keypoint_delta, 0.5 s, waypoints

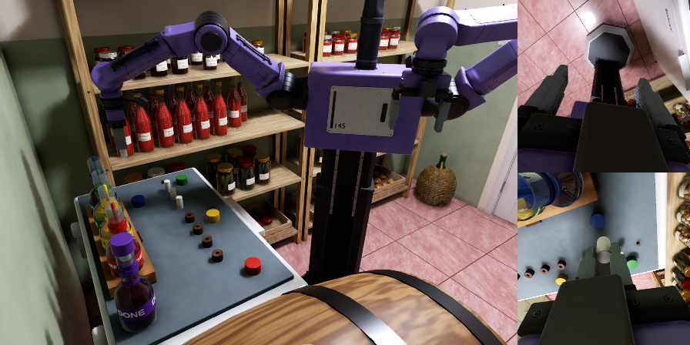R -441 432 1010, 0 100 0, -42 0 91, 20. L 374 283 777, 0 100 0, -98 0 18, 94. Base. Camera 1522, 0 47 88, 100 0 0

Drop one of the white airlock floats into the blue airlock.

R453439407503501506500501495 L500500500 B500500500
